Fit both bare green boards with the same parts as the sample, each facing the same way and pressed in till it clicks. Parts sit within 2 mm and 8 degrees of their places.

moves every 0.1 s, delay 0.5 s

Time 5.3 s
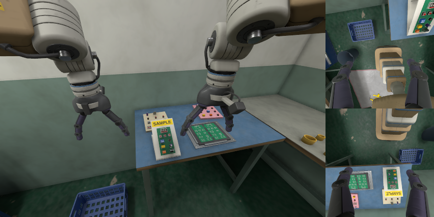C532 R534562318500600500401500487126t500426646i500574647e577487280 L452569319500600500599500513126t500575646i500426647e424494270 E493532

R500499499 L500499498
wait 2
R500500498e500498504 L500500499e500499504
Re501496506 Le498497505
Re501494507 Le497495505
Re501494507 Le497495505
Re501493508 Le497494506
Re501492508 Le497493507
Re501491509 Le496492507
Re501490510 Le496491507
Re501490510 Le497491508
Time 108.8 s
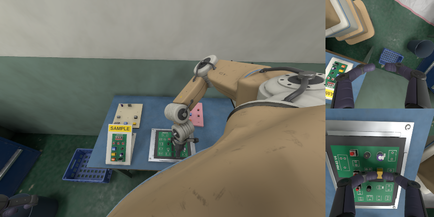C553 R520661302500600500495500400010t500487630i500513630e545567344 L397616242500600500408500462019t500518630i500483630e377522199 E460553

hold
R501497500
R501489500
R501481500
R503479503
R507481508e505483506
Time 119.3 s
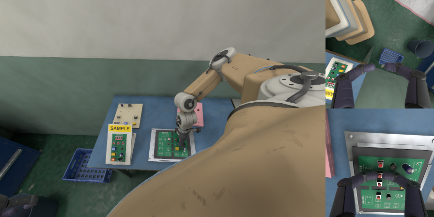C553 R526662316500600500497500400007t500489628i500512629e559562346 L397616242500600500408500462019t500518630i500483630e377522200 E460553

hold
R501499499
hold
Rt500512492i500480487
Rt500504497i500493496
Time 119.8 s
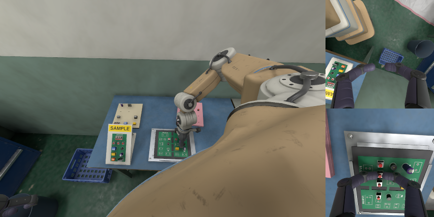C553 R526662316500600500497500400007t500489629i500512630e559562346 L397616242500600499408500462019t500518630i500483630e377522199 E460553

Rt500499500i500501500
Rt500497500i500503500
R501499500t500495500i500505500
hold
Rt500497500
hold
Rt500499501
Ri500501501
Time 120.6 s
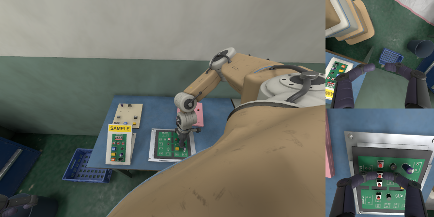C553 R526662315500600500497500400011t500486629i500514630e559562346 L397616242500600500408500462019t500518630i500483630e377522199 E460553

R500496499
R501487499
R501479500
R502477502500497500500
R505479507500492500500
R510486519500481499500
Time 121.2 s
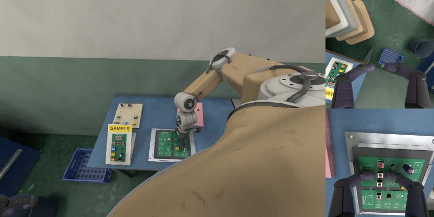C553 R526662316500600500497500400018t500482630i500517631e559562346 L397616242500600500408500462019t500518630i500483630e376522199 E460553

R515495531500470499500
R520499541500461500500
R523499547500455500500
R525499550500451500500e527484494
R524499549500450500500e520486495
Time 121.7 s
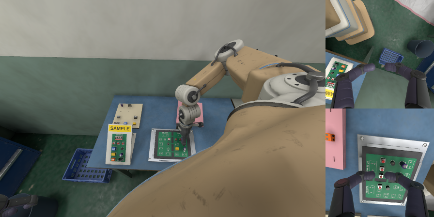C553 R528652320500600500512500401019t500482630i500518631e565554348 L397616242500600500408500462019t500518630i500483630e377522199 E460553

R522498547500452501500e513490496
R520499542501458500500
R515501531501469500500
R509503518501480500500
R504502508501490500500
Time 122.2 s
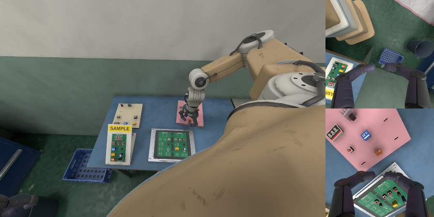C553 R539652344500600499580499440019t500482630i500518631e580547345 L397616242500600500408500462019t500518630i500483630e376522199 E460553

hold
hold
hold
hold
Rt500496500i500503500
